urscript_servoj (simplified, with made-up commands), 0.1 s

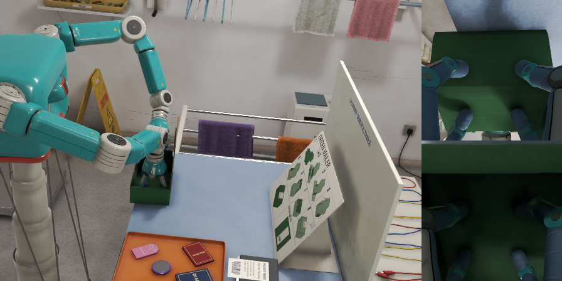R joints 69 23 -81 79 74 -76 -61, 451 -59 15, 0 0 -100, -67 75 0, 67, tips 0 -40 123, 40 0 123, 0 41 123, -41 0 123. L joints 95 39 -134 90 35 30 -2, 452 88 79, -4 -76 -65, 74 41 -53, 66, tips 0 40 123, 39 0 123, 0 -40 123, -39 0 123. Torso joints 559. Base. Camera 481 -1591 1087, 9 87 -49, 99 -5 9
right: servoj([1.2058, 0.3983, -1.4147, 1.3751, 1.2884, -1.3237, -1.0701])
right: rq_move(119)
right: set_thumb([0.000, -0.040, 0.123])
right: set_index([0.040, 0.000, 0.123])
right: set_middle([0.000, 0.041, 0.123])
right: set_ring([-0.041, 0.000, 0.123])
left: servoj([1.6618, 0.6832, -2.3380, 1.5670, 0.6146, 0.5282, -0.0310])
left: rq_move(122)
left: set_thumb([0.000, 0.040, 0.123])
left: set_index([0.039, 0.000, 0.123])
left: set_middle([0.000, -0.040, 0.123])
left: set_ring([-0.039, 0.000, 0.123])
set_torso([0.559])
set_base([0.000, 0.000, 0.0000])

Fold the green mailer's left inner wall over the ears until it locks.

right: servoj([1.1894, 0.3817, -1.4355, 1.3512, 1.2664, -1.3063, -1.0699])
right: rq_move(106)
right: set_thumb([0.000, -0.039, 0.123])
right: set_index([0.035, 0.000, 0.124])
right: set_middle([0.000, 0.047, 0.124])
right: set_ring([-0.037, 0.000, 0.123])
left: servoj([1.7559, 0.5696, -2.4142, 1.5713, 0.6184, 0.4438, 0.0735])
left: set_thumb([0.000, 0.039, 0.123])
left: set_index([0.040, 0.000, 0.123])
left: set_middle([0.000, -0.040, 0.124])
left: set_ring([-0.040, 0.000, 0.123])
set_base([0.000, 0.000, 0.0003])
